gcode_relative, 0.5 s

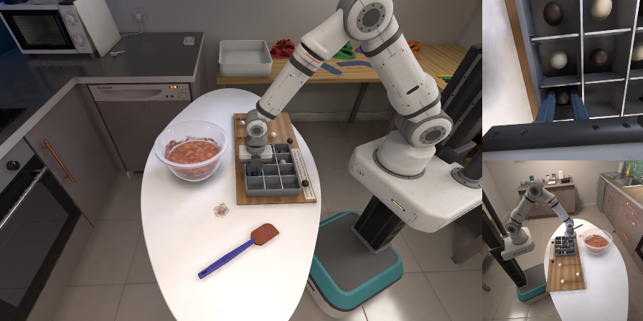R 502 -226 38, -1 1 -100, -92 40 1, 25. Base. Camera 818 307 688, -32 -65 -69, -90 44 1

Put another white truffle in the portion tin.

G91 G1 X0.2 Y-0.6 Z12.2 A0.1 B0.1 C0.0 S31.3
